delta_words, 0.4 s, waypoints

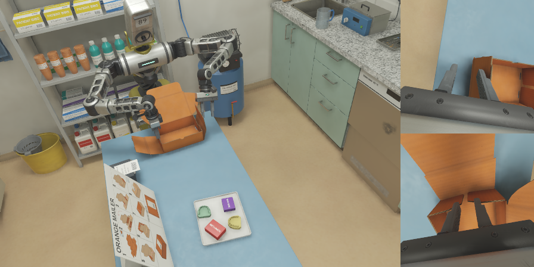R -355 1089 1252, 0 100 0, -34 0 94, 28. L -80 1039 1315, -2 86 -51, -95 -17 -25, 39. Base. Camera 1165, -8 66 75, 99 11 0

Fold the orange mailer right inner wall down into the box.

R down 11 near 2 tipaway 0 open 1 L left 51 down 13 near 17 tipaway 4 ccw 5 tipright 8 open 1 B500500500
